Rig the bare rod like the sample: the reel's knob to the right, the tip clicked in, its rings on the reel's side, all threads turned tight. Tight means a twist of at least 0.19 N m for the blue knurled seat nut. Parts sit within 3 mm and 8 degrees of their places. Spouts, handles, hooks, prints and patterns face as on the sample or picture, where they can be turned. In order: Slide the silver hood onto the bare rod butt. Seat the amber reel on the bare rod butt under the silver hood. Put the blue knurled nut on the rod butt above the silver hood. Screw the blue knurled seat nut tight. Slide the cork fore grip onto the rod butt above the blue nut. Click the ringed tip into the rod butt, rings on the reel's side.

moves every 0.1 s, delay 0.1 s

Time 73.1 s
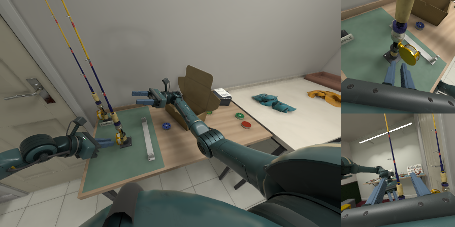C541 R461573354415469456454500589060e536592309 L436611323543570556579500439014e368562231 E483541

L508501503
L507500502
L506499502
L505500502500501500500
L505500502
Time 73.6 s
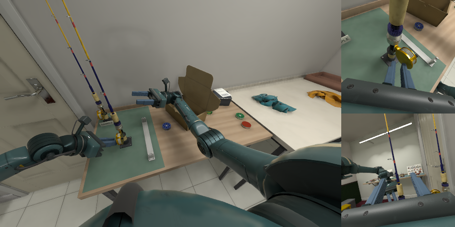C541 R461573354415469456454500589060e536592309 L439611324543571556580500439013e369563234 E483541

hold
hold
hold
L505500502
L506500502
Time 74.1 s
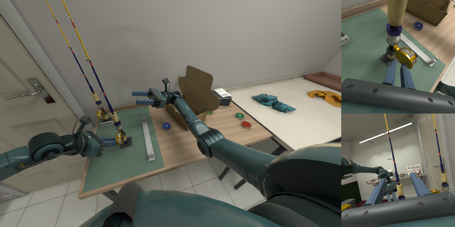C541 R461573354415469456454500589060e536592309 L439611324543571556579500439013e369563234 E483541

hold
hold
hold
L503500501
L500500500500500500504
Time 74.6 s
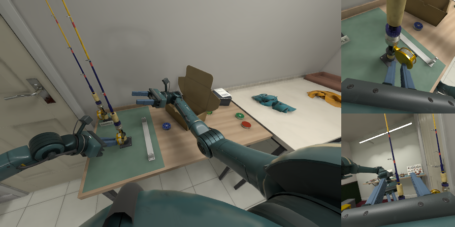C541 R461573354415469456454500589060e536592309 L439611324543571556579500439013e369563235 E483541

L495499499
L489498496500500499519
L482496491
L477495489500500500526
L475493488
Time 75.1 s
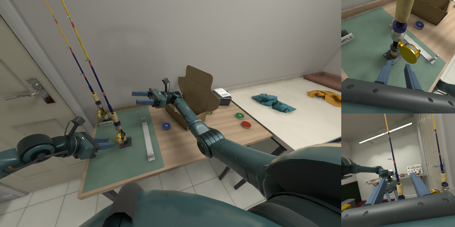C541 R461573354415469456454500589060e536592309 L433610321543571556579500439037e368561230 E483541

L475492487501500500518
L480494489
L487497493
hold
hold
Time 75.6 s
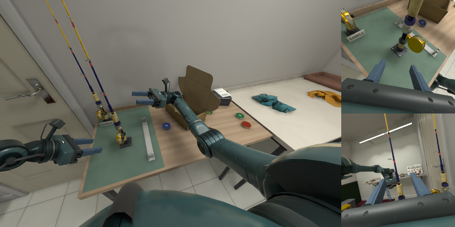C541 R461573354415469456454500589060e536591309 L423607316543570556579500439060e366556219 E483541

L500500500
hold
hold
hold
hold
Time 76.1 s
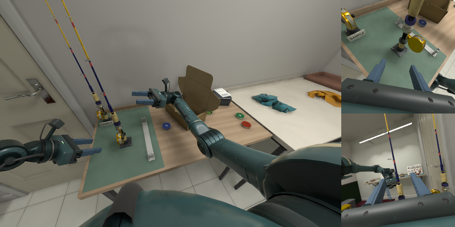C541 R461573354415469456454500589060e536592309 L423607316543570556579500439060e365556219 E483541

hold
hold
hold
hold
hold
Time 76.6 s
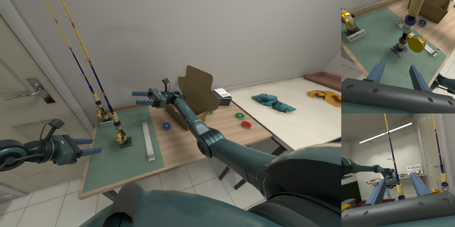C541 R461573354415469456454500589060e536592309 L423607316543570556579500439060e365556219 E483541

done
